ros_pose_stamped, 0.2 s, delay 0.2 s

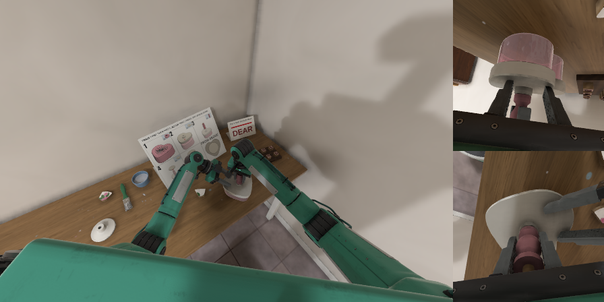R 561 -3 113, 1 -1 -100, 33 94 -1, 33. L 568 50 81, -1 -78 -62, 100 -2 1, 46. Base. Camera 130 9 781, 67 8 -74, 12 -99 0
right_pose: {position: {x: 0.5608, y: -0.0029, z: 0.1128}, orientation: {x: 0.168, y: 0.986, z: -0.004, w: 0.004}}
right_gripper: {position: 0.0326}
left_pose: {position: {x: 0.5681, y: 0.0505, z: 0.0810}, orientation: {x: 0.645, y: 0.628, z: -0.310, w: 0.307}}
left_gripper: {position: 0.0458}
base: {forward: 0.0000, left: 0.0000, turn_left: 0.000}

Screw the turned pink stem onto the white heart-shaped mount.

right_pose: {position: {x: 0.5637, y: -0.0012, z: 0.1119}, orientation: {x: 0.557, y: 0.831, z: 0.006, w: 0.000}}
right_gripper: {position: 0.0215}
left_pose: {position: {x: 0.5669, y: 0.0512, z: 0.0684}, orientation: {x: 0.649, y: 0.630, z: -0.300, w: 0.301}}
base: {forward: -0.0001, left: -0.0001, turn_left: 0.000}
